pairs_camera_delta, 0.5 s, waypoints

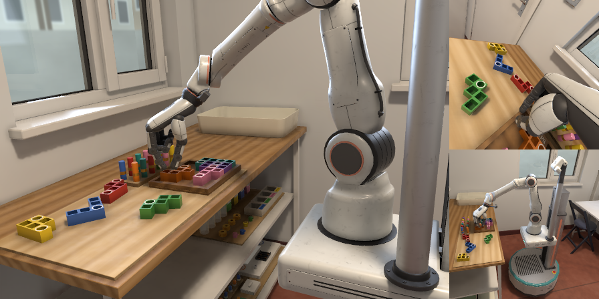R -164 41 1132, 4 97 26, -100 4 -2, 0, tips 22 50 177, 23 81 178, 9 61 105, -14 57 94, -30 56 84. Base. Camera 426, -5 -96 -27

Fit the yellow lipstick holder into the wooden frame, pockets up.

position x=-93 y=+29 z=-79 rotation rx=-1.3 ry=-17.6 rz=-4.4 thumb thumb_x=+0 thumb_y=+1 thumb_z=+0 index index_x=+0 index_y=+0 index_z=+0 middle middle_x=+0 middle_y=+0 middle_z=+0 ring ring_x=+0 ring_y=+0 ring_z=+0 little little_x=+0 little_y=+0 little_z=+1 | base forward=+0 left=+0 turn_left=+0.0
